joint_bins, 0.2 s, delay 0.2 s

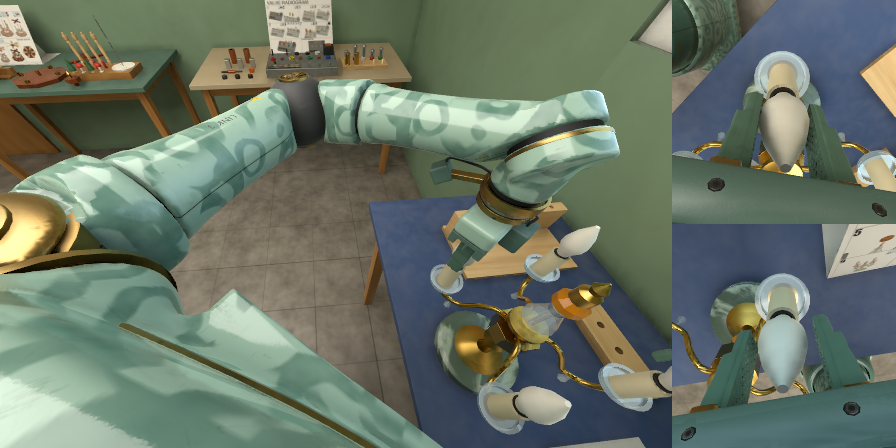R joints 111 66 -106 125 -117 102 -105, 379 -287 281, 0 1 -100, -76 -65 -1, 45. L joints 90 11 -82 100 -136 121 121, 401 -13 280, 1 -1 -100, 96 -29 1, 33. Torso joints 376. Base. Head 34 52. Camera 115 42 626, 51 35 -79, 56 -83 0

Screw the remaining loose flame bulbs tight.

128 128 128 128 128 128 128 105 128 128 128 128 128 128 128 1 128 128 128 128 128 128
